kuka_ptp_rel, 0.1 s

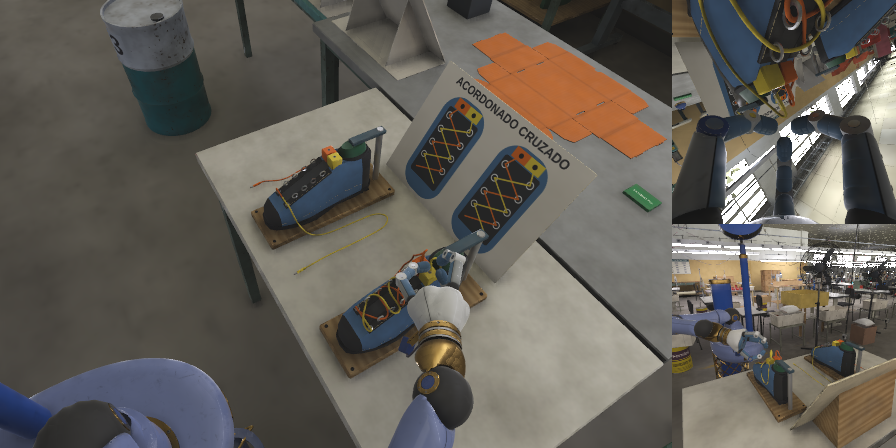R joints 75 86 96 103 -36 31 -86, 634 -8 209, 61 75 -26, -33 53 78, 17, tips 0 -16 132, 15 9 132, -14 9 132. Torso joints 452. Base. Camera 279 -277 856, 31 53 -79, 86 -50 0

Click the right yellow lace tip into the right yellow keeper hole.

PTP_REL {A1 -2.81, A2 -5.66, A3 -0.74, A4 -4.52, A5 -0.14, A6 7.27, A7 0.67}
GRIP(18.3)
